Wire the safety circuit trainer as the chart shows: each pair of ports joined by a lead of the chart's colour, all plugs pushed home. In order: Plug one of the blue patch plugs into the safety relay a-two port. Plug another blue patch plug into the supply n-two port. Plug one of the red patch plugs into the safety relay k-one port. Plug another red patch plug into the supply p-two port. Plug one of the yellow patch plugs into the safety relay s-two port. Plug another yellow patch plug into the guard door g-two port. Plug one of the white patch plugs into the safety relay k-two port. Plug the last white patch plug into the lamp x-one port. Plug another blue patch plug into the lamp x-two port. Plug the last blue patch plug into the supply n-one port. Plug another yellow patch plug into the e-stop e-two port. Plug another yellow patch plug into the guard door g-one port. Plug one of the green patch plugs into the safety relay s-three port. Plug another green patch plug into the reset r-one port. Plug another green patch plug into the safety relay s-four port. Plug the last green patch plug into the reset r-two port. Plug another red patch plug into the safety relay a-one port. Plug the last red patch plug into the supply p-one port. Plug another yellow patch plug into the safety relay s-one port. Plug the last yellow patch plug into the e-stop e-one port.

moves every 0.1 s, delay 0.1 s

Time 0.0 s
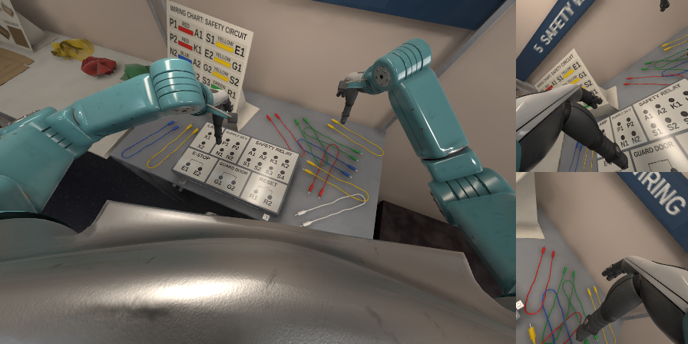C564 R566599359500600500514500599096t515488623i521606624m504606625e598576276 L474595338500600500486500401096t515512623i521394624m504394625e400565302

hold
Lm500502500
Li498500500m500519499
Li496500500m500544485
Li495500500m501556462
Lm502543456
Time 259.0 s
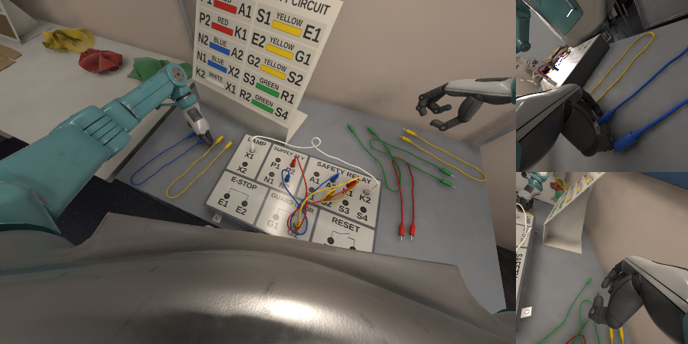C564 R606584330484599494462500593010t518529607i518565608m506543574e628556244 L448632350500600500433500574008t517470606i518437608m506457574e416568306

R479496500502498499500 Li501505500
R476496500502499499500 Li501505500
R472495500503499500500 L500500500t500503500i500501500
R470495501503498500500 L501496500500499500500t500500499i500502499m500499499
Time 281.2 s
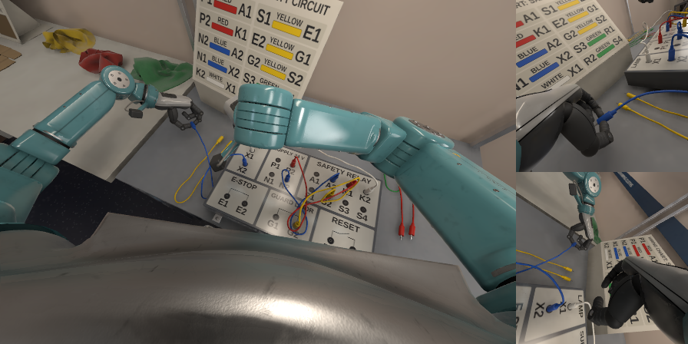C564 R491583322513597522453487587011t517528606i518565607m506543574e566563295 L444614353525595480419509442001t518465606i519443607m506457568e387569284

R502492504504496497500 L528477489488502485500m500500497
R502492504504496497500 L528477490488502485500e509503507
R502492504505496497500 L530478489489503485500
R502492504505496497500 L530479488489503486500m500499499
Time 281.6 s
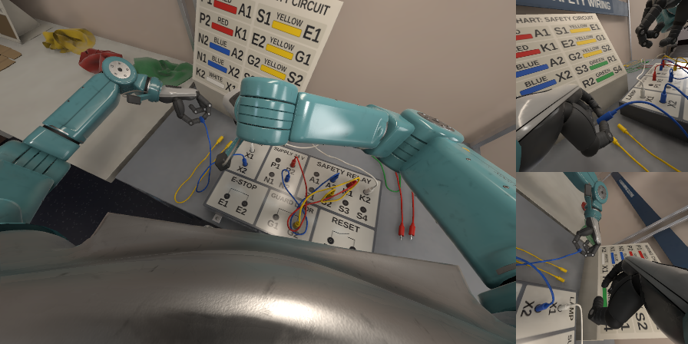C564 R492580324516595528447484583011t517528606i518566607m506543575e567560297 L457603348543583464420516442001t518465606i519443607m506456564e390570287

R502493505504496497500 L531481488489503486500
R502492506504496498500 L531482488489503486500
R503493506505496498500 L532484488489504485500
R503493505505496498500 L533484488489504485500
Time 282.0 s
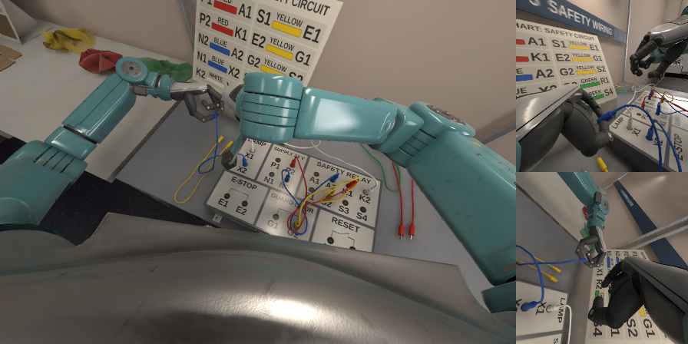C564 R493576326518592536441481579011t517528606i518566607m506544575e569558297 L471594342556565450421524443001t518465606i519443607m506456563e396574289

R502494504504497498500 L534486488489504486500
R502496504503498498500 L534488487490505486500
R501498504503498499500 L534493487490505486500
R501500504502498499500 L533499487490505487500e525515501
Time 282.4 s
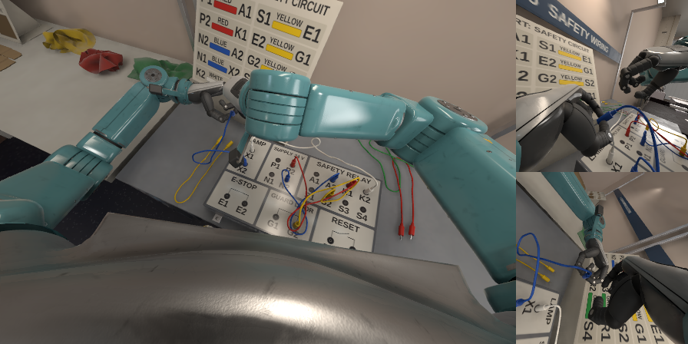C564 R494574329519589542437478574011t517528606i518566607m506544575e570556298 L485587336564544437423531444001t518465606i519443607m506456563e405581291

R501500503502498499500 L524506491492504489500
R501500502 L513510495495503493500
R501500501501499500500 L505508498497501496500
R501501501
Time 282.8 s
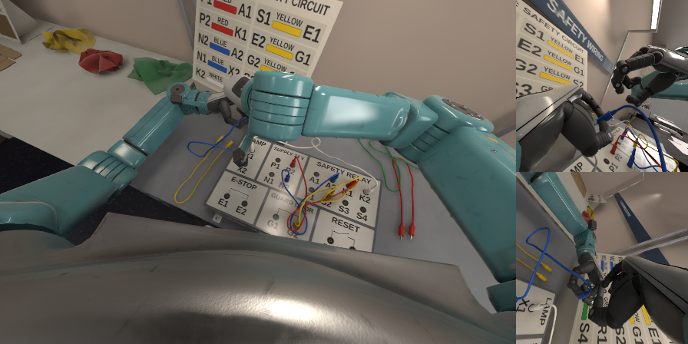C564 R494573330519587545435477572011t517528606i518566607m506544575e572555298 L496587332565525429425537445001t518465606i519443607m506456563e414586291

L500501500500500500500
hold
hold
hold
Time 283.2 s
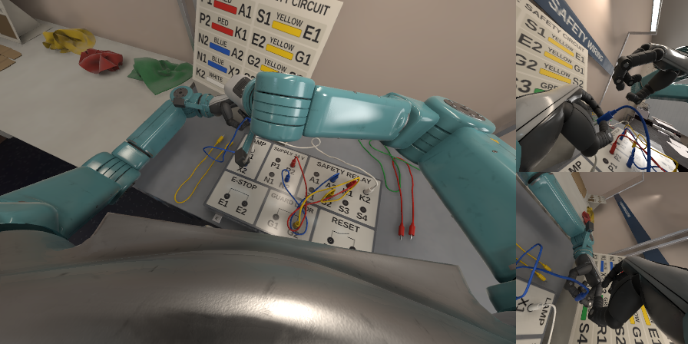C564 R494574330518587546434476572011t517528606i518566607m506544575e572555298 L496588332566524428426537444001t518465606i519443607m506456563e415586291

hold
hold
hold
hold
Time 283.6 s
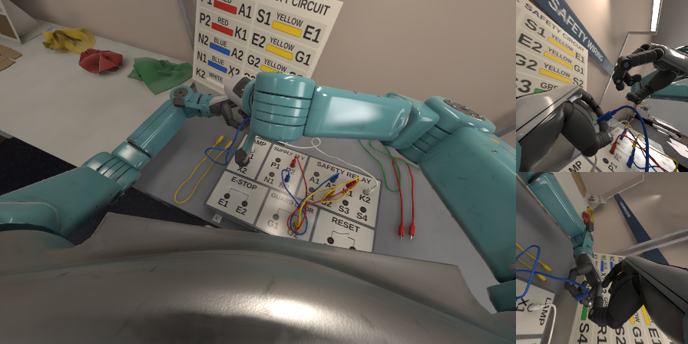C564 R495574330518587546434476572011t517528606i518566607m506544575e572555298 L496588332566524428426537444001t518465606i519443607m506456563e415586291

hold
R500502501501498499500
R500504501502495498500
R500505501502494498500
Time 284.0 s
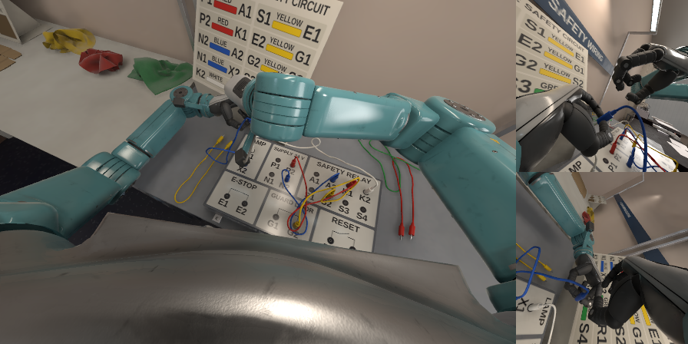C564 R495574331518587546434476571011t517528606i518566607m506544575e573555297 L496588332566524428426537444001t518465606i519443607m506456563e415586291

R500505501502493498500
R500505501502493498500
R500506500502493498500
R499506500502493498500
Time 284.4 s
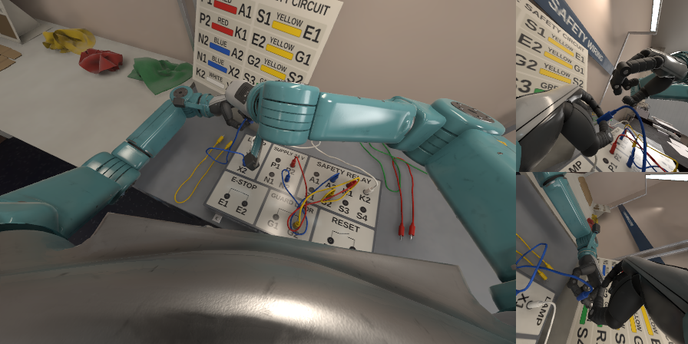C564 R494576331517585551426477563011t517528606i518566607m506544575e576556297 L496588332566524428426537444001t518465606i519443607m506456563e415586291

R499506500502493498500
R500506500503493498500
R500506500503494498500
R500507500502495499500
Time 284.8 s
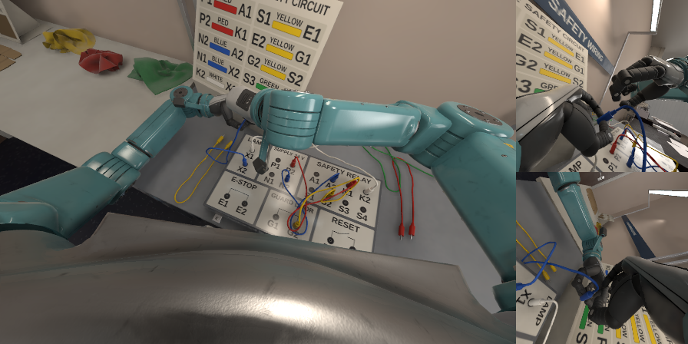C564 R494579331514582555419477554011t517528606i518566607m506544575e579556295 L496588332566524428426537444001t518465606i519443607m506456563e415586291

R500507500501496499500
R500508501
R500508503
R500505502
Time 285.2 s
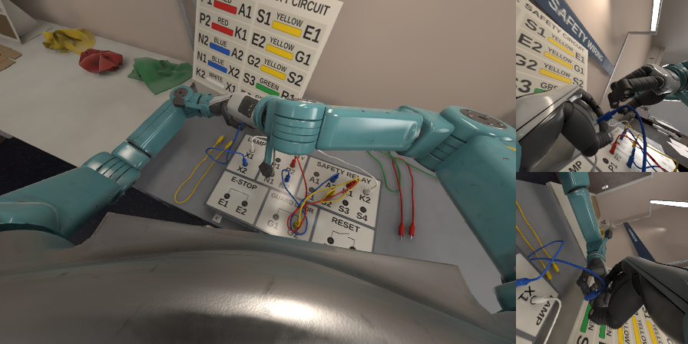C564 R494582332512581558416477549011t517528606i518566607m506544575e581558294 L496588332566524428426537444001t518465606i519443607m506456563e415586291

hold
hold
R500500500
hold
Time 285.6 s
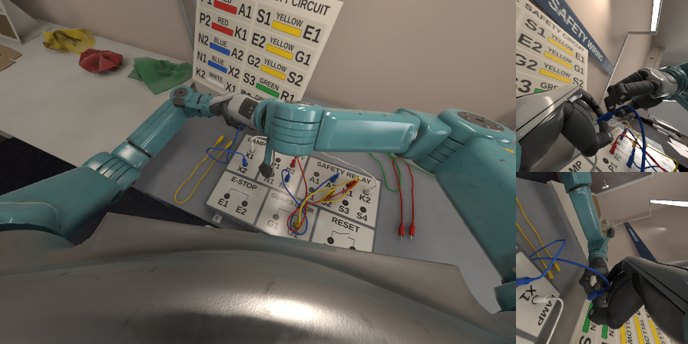C564 R494583332512581558416477549011t517528606i518566607m506544575e581558294 L496588332566524428426537444001t518465606i519443607m506456563e415586291

Rt500503500i500498500
Rt500505500i500495500
hold
Ri500495500
Ri500495500
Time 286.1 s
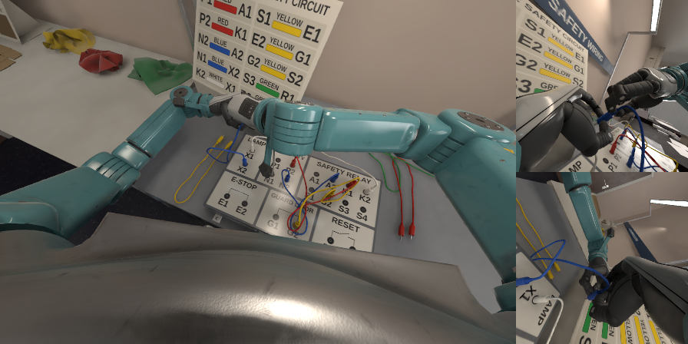C564 R494583332512581558416477549005t517532606i518562608m506543575e581558294 L496588332566524428426537444001t518465606i519443607m506456563e415586291

Rt500501500i500495500
Rt500502500i500495500
Rt500503500i501495500
Rt500503500i501495500
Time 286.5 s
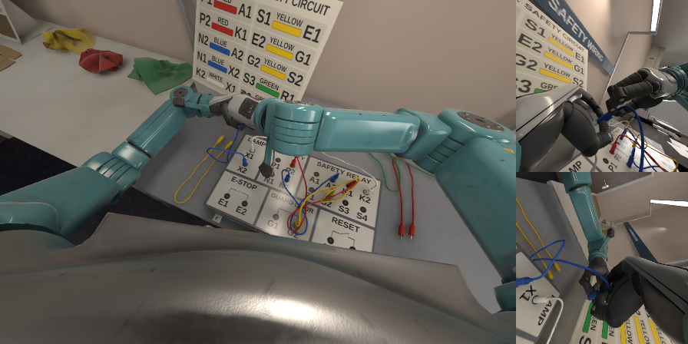C564 R494583332512581558416477549001t517534606i518556608m506543575e581558294 L496588332566524428426537444001t518465606i519443607m506456563e415586291

Rt500503500i501495500
Rt500500499i500498499
Rt501505497i501494496m500500498
Rt501509495i501491494m500500497
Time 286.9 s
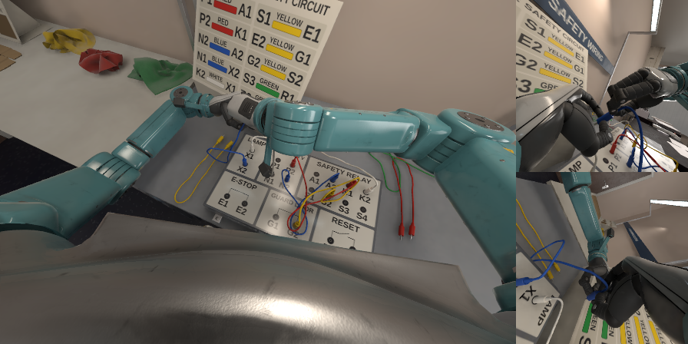C564 R494583332512581558416477549000t517535607i519554609m506543574e581558294 L496588332566524428426537444001t518465606i519443607m506456563e415586291

Rt501511495i502490494m500500497
Rt501510495m500500497
Rm500500497
Rt501510494i502489493m500500497
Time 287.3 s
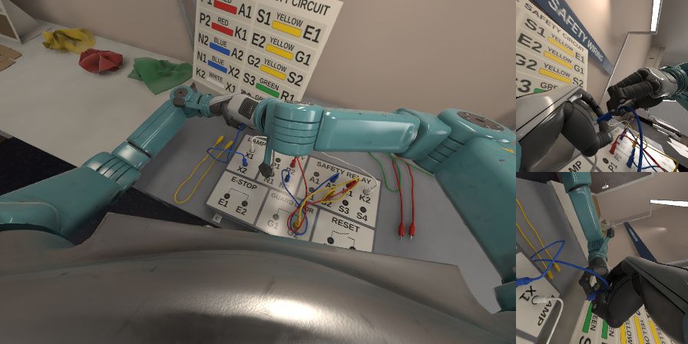C564 R494583332512581558416477549000t517536606i519554608m506544571e581558294 L496588332566524428426537444001t518465606i519443607m506456563e415586291

Rm500500497
hold
Rm500500497
hold
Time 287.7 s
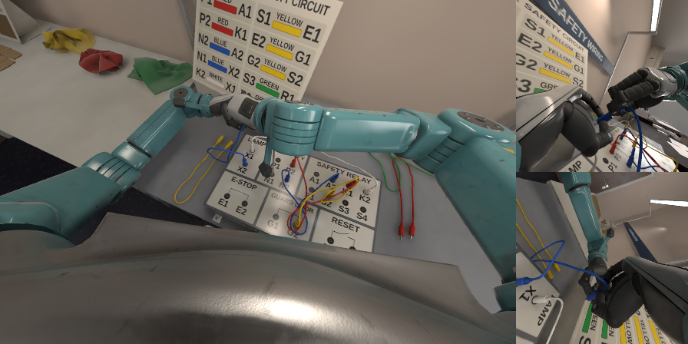C564 R494583332512581558416477549000t518536606i521554609m506544567e581558294 L496588332566524428426537444001t518465606i519443607m506456563e415587291

Rm500500497 Lt501495498i500505497
Lt500498499i500502499
Lt500501500i500499500
Rm500501498
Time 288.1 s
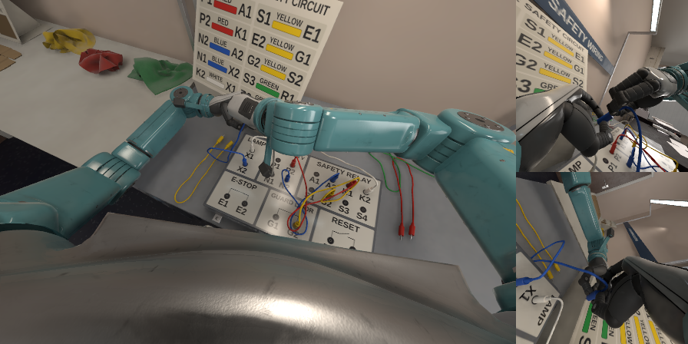C564 R494583332512581558416477549000t518536606i521554609m506544564e581558294 L496588332566524428426537444002t517466606i518442607m506456563e415587291

Lt500502500i500498500
Lt500503500i500498500
Rt501507496i500492495 Lt500505501i500496500
Rt501504498i499494497 Lt500503500i500496500m500500502
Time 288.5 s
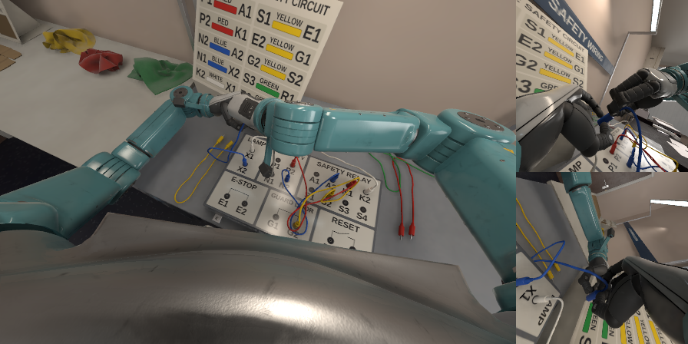C564 R494583332512581557416477549000t517536606i521554609m506545563e581558294 L496588332566524428426537444006t517469606i518440608m506456563e415586291

Lt500501500m500501506
Li499498500m500500506
Rt501505498 Lm500500506
L496499504m500500505
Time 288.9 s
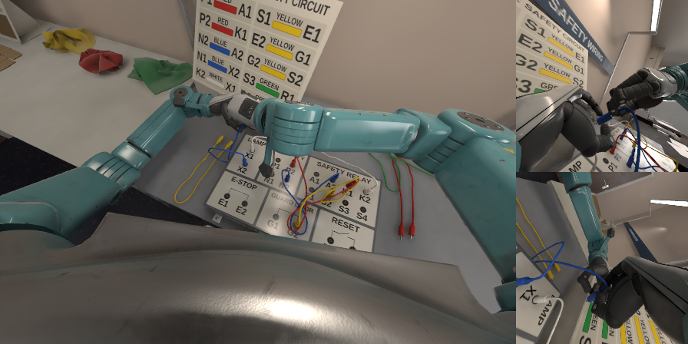C564 R494583332512581558416477549000t517536606i519553609m506545563e581558294 L496588332566524428426537444010t517471607i518436608m506456569e415586291

Ri501494496 L492497509m500500504
Rt501506497 L487497514501501501500
R501500499 L484499516502502502500m500500502
R504501495497502501500e502498500 L486501514504504505500
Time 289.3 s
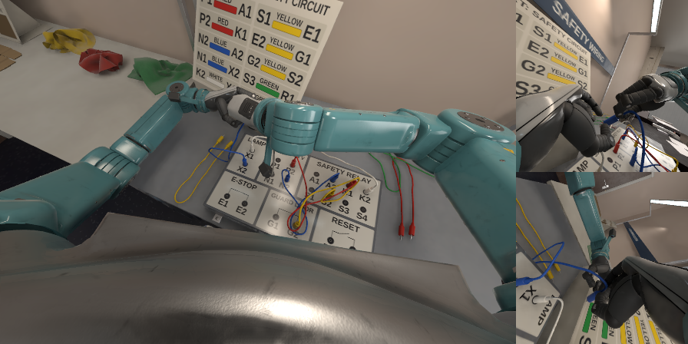C564 R494583332512581558416477549000t518536606i519553609m506545563e581558294 L492587336565525428425537445010t517470607i518436608m506456573e415585293

R507502491494505501500t501507497i502493496 L490503511506506508500
R510504486492507502500 L491504508508507509500
R513506482490508503500 L491505507508507508500
R514507481489509503500 L492506507508507508500
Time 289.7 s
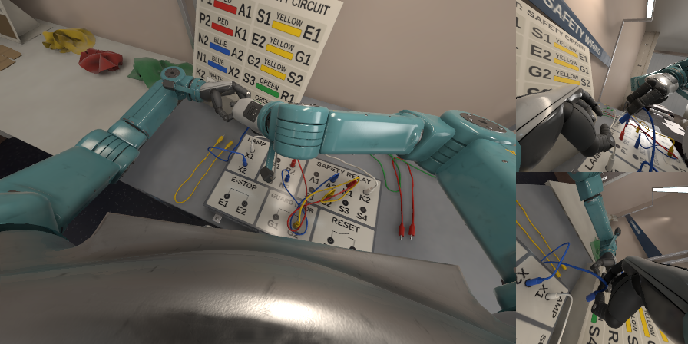C564 R498584327514586549421480558000t518536606i521553609m506545563e582559294 L487589341555538426417533455010t517470607i518436608m506457574e417578300

R514508481488510503500 L493506508509507508500
R514510482488511503500 L492507507510507508500
R514511483489511504500 L492507506510508507500
R513513483489511505500 L493508506510508507500
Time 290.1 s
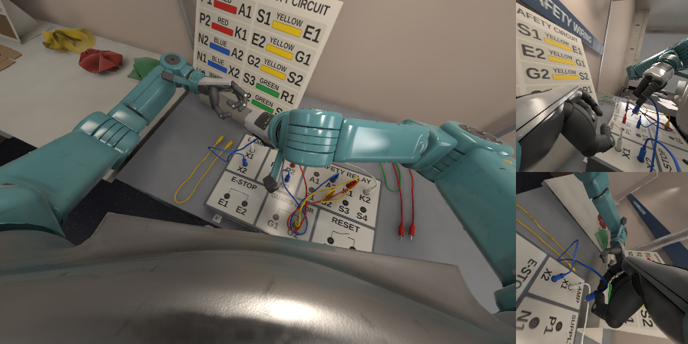C564 R504588318515594531431487572000t518536607i521553609m506545563e584562291 L483593344542554427409528468010t517470607i518436608m506457574e420572305

R512516484489511506500 L493508506510508507500
R511519486490511506500 L493509505510508506500
R509520488490511506500e509513488 L494509505511508506500
R507520491491510506500 L494510505512509506500
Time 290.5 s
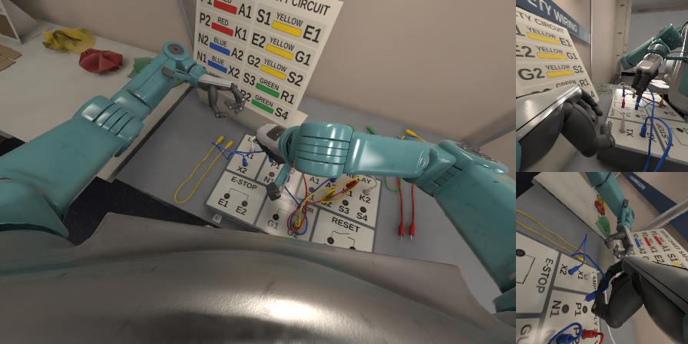C564 R508596311510598514445494583000t518536607i521553609m506545563e587569286 L479597346528567431404523483010t517470607i518436608m506457574e424566310

R504518494493508505500 L493509505512509505500
R503516497 L494510505512509504500
R501512498499501501500 L494510504512509504500
R500507499 L494510504512509503500
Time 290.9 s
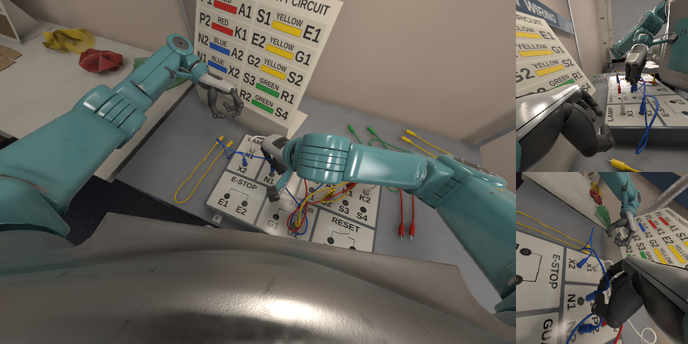C564 R510603309505600505453498588000t518536607i521553609m506545563e590574282 L476602349515580442402518500010t517470607i518436608m506457574e427562312

R500503500 L494511504512509503500
L494511504512510503500
L494511504513510502500
L495511503513510501500
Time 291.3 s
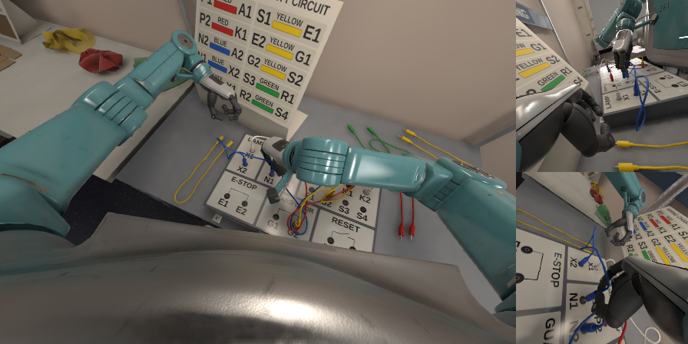C564 R510604308505600505453498588000t518536607i521553609m506545563e590575281 L473607351504590456402513517010t517470607i518436608m506457574e428561313

L494512503513510500500
L494512503513511500500
L495512502514511500500
L495512502514511499500e488503496
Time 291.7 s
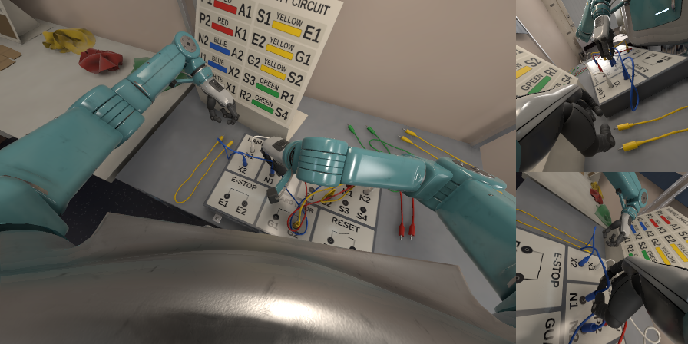C564 R510604308505600505453498588000t518536607i521553609m506545563e590575281 L470612353498597474406507534010t517470607i518436608m506457574e426562312

L495513502513511498500
L495513502513511497500
L495513501512511497500
L496513502509508498500
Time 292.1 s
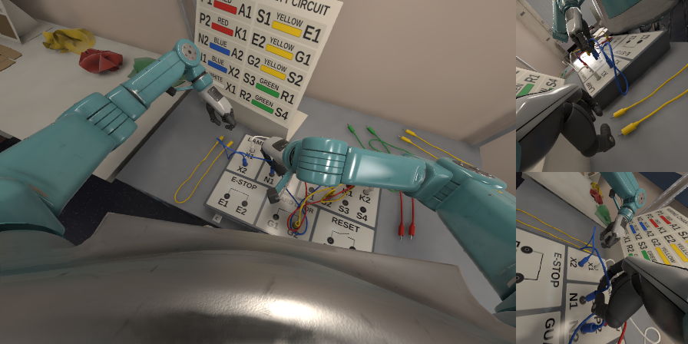C564 R510605308505600505453498588000t518536607i521553609m506545563e590575281 L468618354498600494413502550010t517470607i518436608m506457574e421564310

L497513502505504499500
L498509501
L499504500
hold
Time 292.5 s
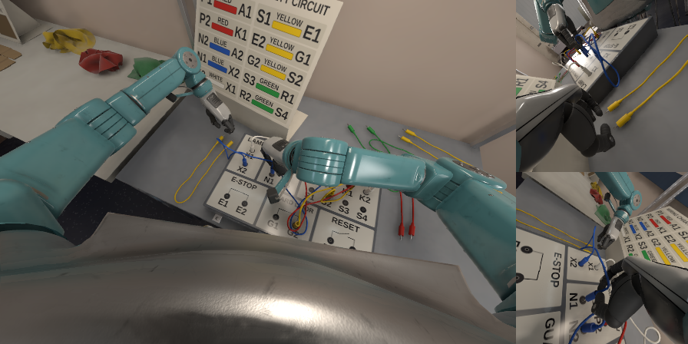C564 R510605308505600505453498588000t518536607i521553609m506545563e591575281 L467622355500600501416499555010t517470607i518436608m506457574e420566309

hold
hold
R500502500501500502500
R500503501501500503500
R501505501501500502500
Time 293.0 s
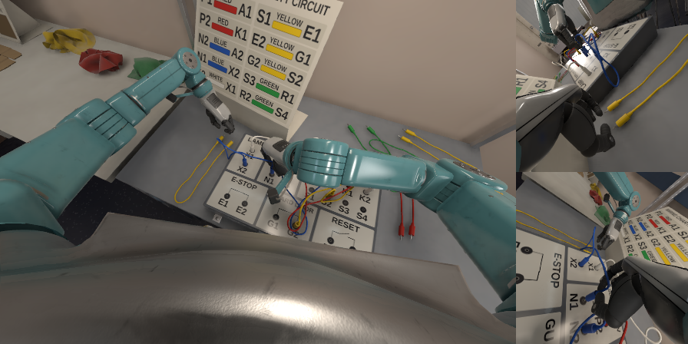C564 R510605308504600506453496588000t518536607i521553609m506545563e591575280 L467622355500600500416499555010t517470607i518436608m506457574e420566309

R500505501
R500505500
R500504500
R500503500
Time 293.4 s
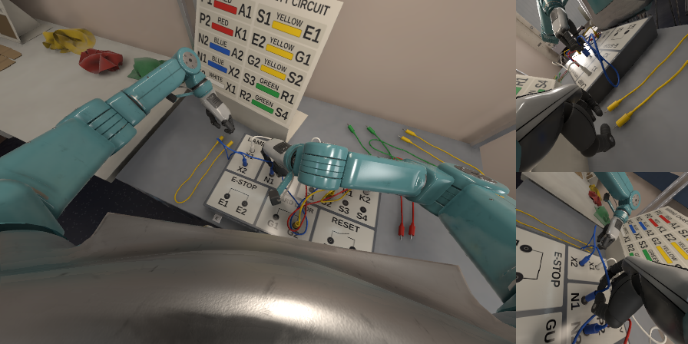C564 R510607309502600507453495588000t518536607i521553609m506545563e592576279 L467622355500600500416499555010t517470607i518436608m506457574e420566309

hold
R500501499
hold
hold
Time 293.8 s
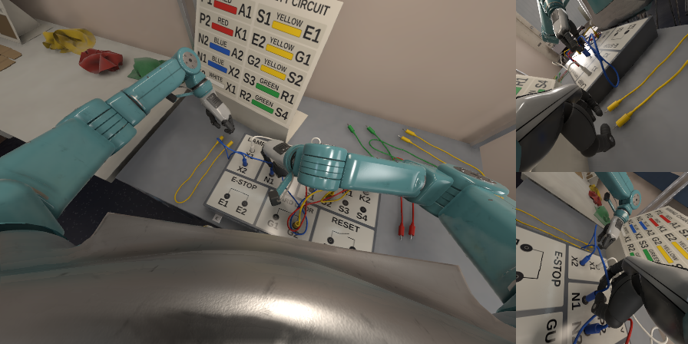C564 R510607309502600507453495588000t518536607i521553609m506545563e592576278 L467622355500600500416499555010t517470607i518436608m506457574e420566309

hold
hold
R500503500498500501500t501510495i500490494
R500506499496500503500
R501509499t502512494i501488492
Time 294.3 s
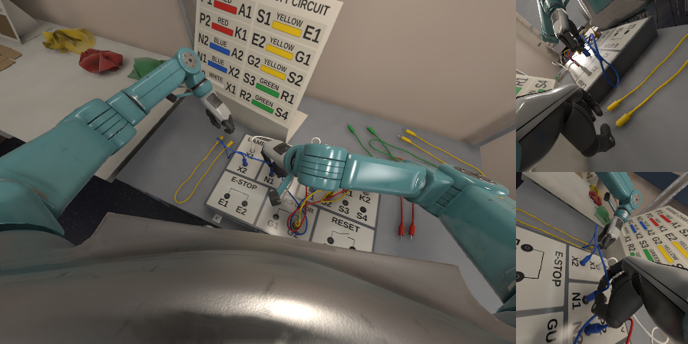C564 R510608309502600506453496588000t517536606i520553609m506545563e592576278 L467622355500600500416499555010t517470607i518436608m506457574e420566309

R501511499498500501500t502513493i503487492
R501512499498500501500t502515492i503486491
R501514499i503485490
R501516499t502515492
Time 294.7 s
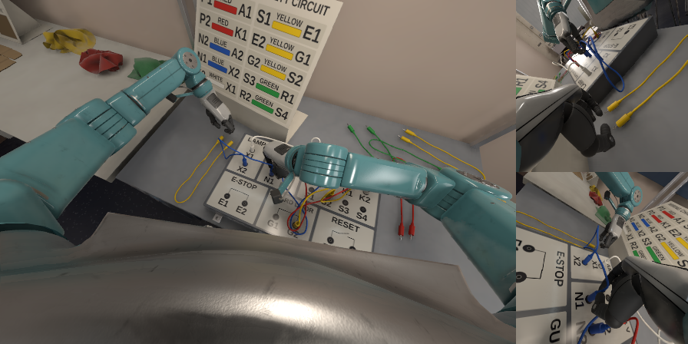C564 R510610309498600503453496588000t517536606i519553608m506545563e594577277 L467622355500600501416499555010t517470607i518436608m506457574e420566309

R500514499
R501514499
R501513498
hold
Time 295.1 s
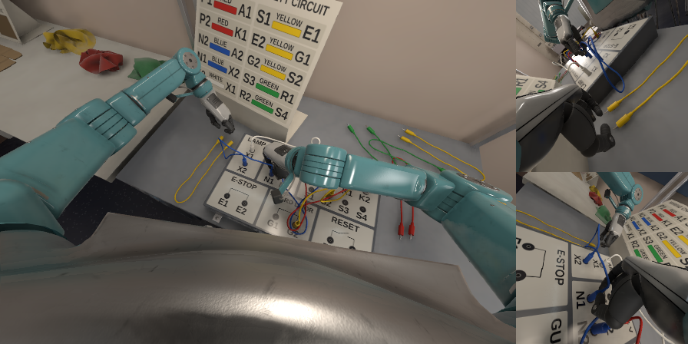C564 R510611309498600503453496588000t517535606i519553607m506545563e594578276 L467622355500600501416499555010t517470607i518436608m506457574e420566309

hold
R500507498t502514494i502488493m500500501 L501506503
R500502498t501506498i500497497m500499505 L501513505499499500500
R500498498t501497501i499508500m500498508 L501517505
R500494499t501493502i498512500m500499506 L501517502
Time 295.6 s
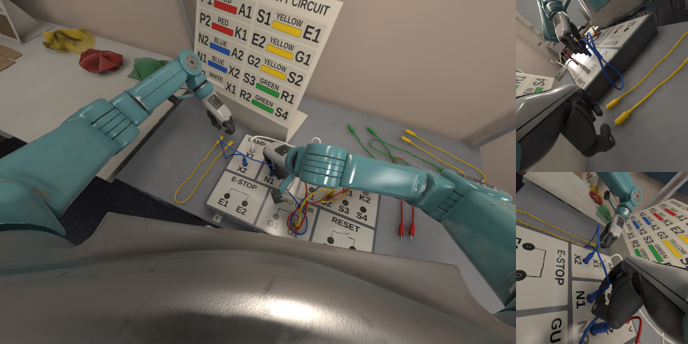C564 R510611309498600502453497588000t517535606i519553608m506544564e594578276 L467625356500600500416500554010t517470607i518436608m506457574e422567309

R500486500t501491502i498513500m500500504e499492508 L499516499
R500479500t500494501i499507501m500500502e498489510 L497514496
R500475500t500498499m500500504e497489511 L495509493
R499474500i500499500e496489511 L494503490
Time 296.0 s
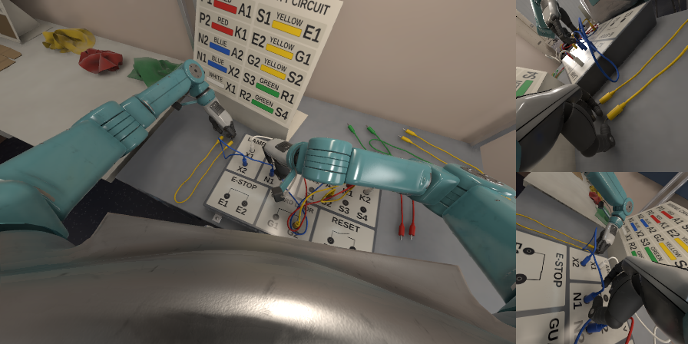C564 R510606308499600502453498588011t518528607i517566607m506543571e594575278 L467632356500600499416500554010t517470607i518436608m506457574e425568309

R500476500i500499500 L495500491
R500481500 L496500494
R500489500 L498500497
hold
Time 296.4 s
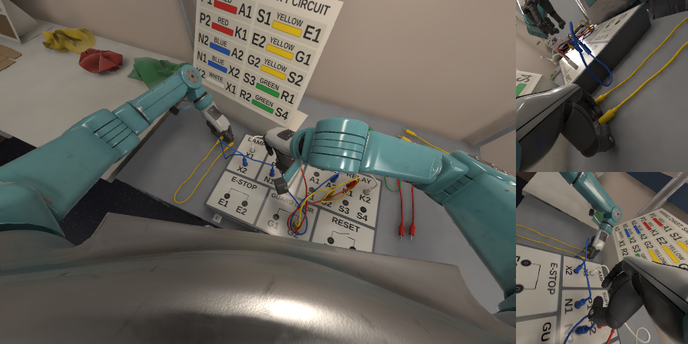C564 R510596308499600502453498588011t518528606i517566608m506543574e592571282 L465632353500600500416500554010t517470607i518436608m506457574e420571306

hold
hold
R497499501500499500500 L500501500t500495500i500505500
R494497502500498500500 L500502500
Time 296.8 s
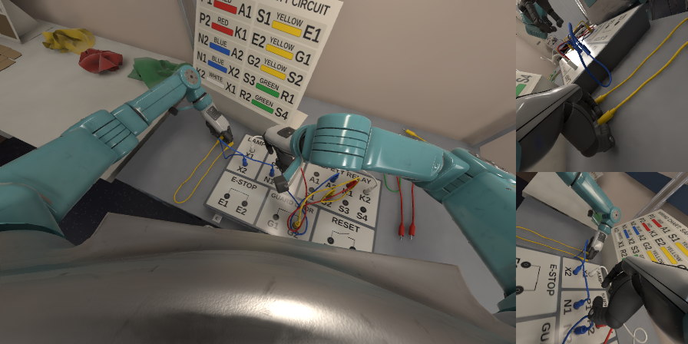C564 R510595308499600502453498588011t518528606i517566608m506543574e592570283 L464632352500600500416500554010t517470607i518436608m506457574e419571306

R493495502499497501500
R493496501499497501500 Li500505500
R492496501499497501500 L500501500t500501500
R492496502499497501500 L500500500t500502499i500501499
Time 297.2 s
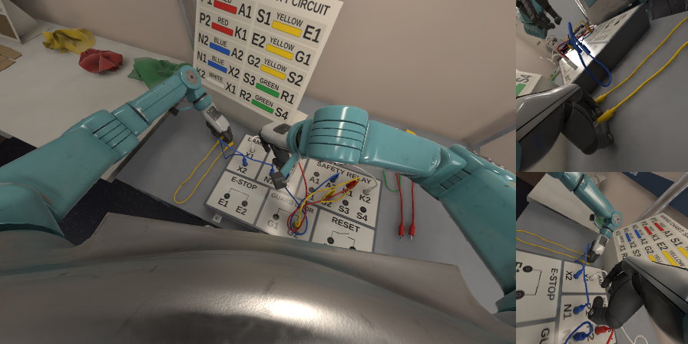C564 R507593309498600501450498587011t518528606i517566608m506543574e590570285 L464633352500600500416500554003t517466607i518440608m506457574e419571306

R491495503499497502500 L499496498t501498498i501502498m500500498
R489495502499496502500 L498491496499499500500t501494497i501504497m500500497
R488494502499496502500 L498489495497496502500t501494497
R487494502499496502500 L498490495495493504500t501494497i501506498m500500497
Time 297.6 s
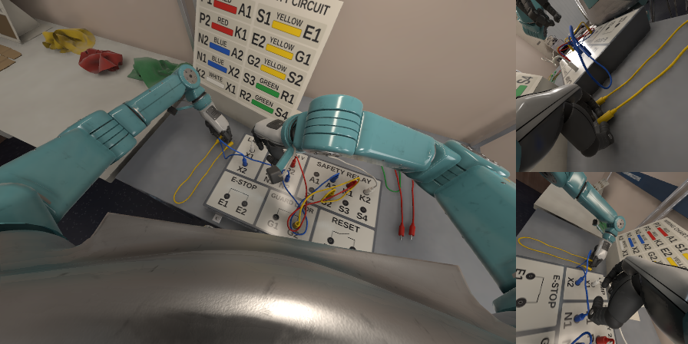C564 R503591309496600499446498584011t518528606i517566608m506543574e587569286 L464631351500600499415500553002t518466606i519442607m506456573e417571305

R487495503499495502500 L498490494493490506500m500500497
R487495503499495501500 L498489492491487508500m500500497
R487495502499496501500 L496488491490486508500t501494498i501506498m500500497
R486494502499496502500 L496488490489486507500m500500497e492494500
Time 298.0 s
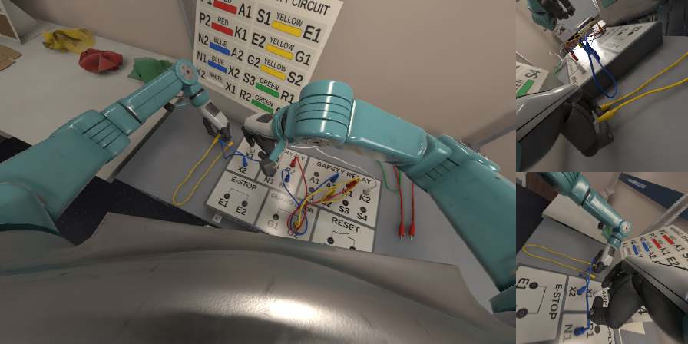C564 R498589310494600497440499580011t518528606i517566608m506543574e584568289 L463626348492599489409497541001t518465605i519443607m507456569e415570305

R487494502498495502500 L496489490489486506500m500500497
R487495503498495502500 L496489490489486506500
R487495503498495502500 L496489490488485505500m500500497
R486495502499495502500 L496489490488485505500
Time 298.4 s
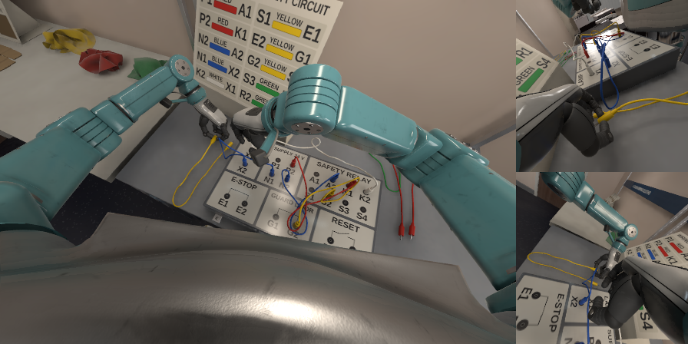C564 R492586311491599494435499576011t518528606i517566608m506543574e579567291 L461621343486595471403493522001t518465606i519443608m507456566e411568305

R487495502499496501500 L496490490488486504500
R487495502499496501500 L496490489488486503500m500499499
R487495503498496502500 L496490489488485503500t501493497i501507496
R486495503498495502500 L496490490488485503500
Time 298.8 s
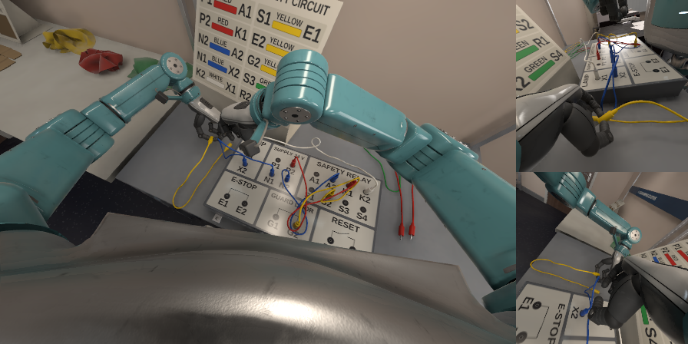C564 R486584312490599492430499571011t518528606i517566608m506543574e575565293 L460616338489587452401489502001t518465606i519443608m507456563e408568303

R486495502498495502500 L496490490488486502500
R486495502499495501500 L495490489487486501500
R487496503499496501500 L495491489487485500500
R486496502498496502500 L496490489488485500500
